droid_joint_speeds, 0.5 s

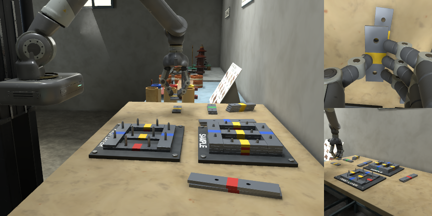R joints -21 33 17 99 -28 57 23, 528 311 96, 0 0 -100, 100 9 0, 15, tips 0 -22 176, 30 17 178, 0 17 178, -30 17 178. Torso joints 772. Base. Camera 633 -977 334, -13 96 -24, 99 13 -1

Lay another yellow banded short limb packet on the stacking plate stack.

[0.61, -0.32, 0.20, 0.54, 0.04, -0.24, -1.21, 1.00, 0.000, 0.000, 0.000, 0.000, 0.000, 0.000, 0.000, 0.000, 0.000, 0.000, 0.000, 0.000, 0.000, 0.000, 0.000, 0.000]
